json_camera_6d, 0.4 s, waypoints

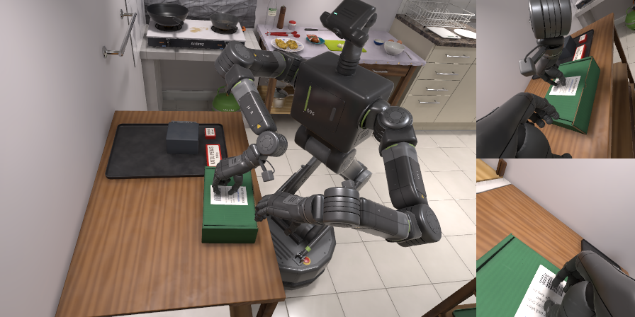R -42 103 928, -18 73 66, -98 -9 -16, 12, tips 14 28 124, 15 67 125, 6 43 74, -10 40 66, -21 40 60. L 102 165 780, -20 69 70, 72 58 -37, 55, tips 15 -12 124, 21 -82 126, 4 -82 125, -12 -83 121, -28 -84 109. Base. Camera 801, 10 -73 -68
{"right": {"position": [-0.042, 0.103, 0.928], "rotation": [0.055, 0.676, -0.735, -0.983, -0.094, -0.160], "gripper": 0.012, "thumb": [0.014, 0.028, 0.124], "index": [0.015, 0.067, 0.125], "middle": [0.006, 0.043, 0.074], "ring": [-0.010, 0.040, 0.066], "little": [-0.021, 0.040, 0.060]}, "left": {"position": [0.102, 0.165, 0.780], "rotation": [0.662, -0.431, 0.613, 0.723, 0.582, -0.373], "gripper": 0.055, "thumb": [0.015, -0.012, 0.124], "index": [0.021, -0.082, 0.126], "middle": [0.004, -0.082, 0.125], "ring": [-0.012, -0.083, 0.121], "little": [-0.028, -0.084, 0.109]}, "base": [0.000, 0.000, 0.000]}

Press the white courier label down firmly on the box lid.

{"right": {"position": [-0.046, 0.108, 0.934], "rotation": [0.055, 0.679, -0.732, -0.997, -0.004, -0.078], "gripper": 0.010, "thumb": [0.015, 0.030, 0.124], "index": [0.015, 0.064, 0.125], "middle": [0.006, 0.044, 0.074], "ring": [-0.010, 0.040, 0.065], "little": [-0.021, 0.039, 0.059]}, "left": {"position": [0.101, 0.166, 0.779], "rotation": [0.663, -0.432, 0.612, 0.723, 0.581, -0.373], "gripper": 0.054, "thumb": [0.015, -0.011, 0.124], "index": [0.021, -0.080, 0.125], "middle": [0.004, -0.082, 0.126], "ring": [-0.012, -0.083, 0.121], "little": [-0.028, -0.084, 0.109]}, "base": [0.000, -0.001, 0.001]}
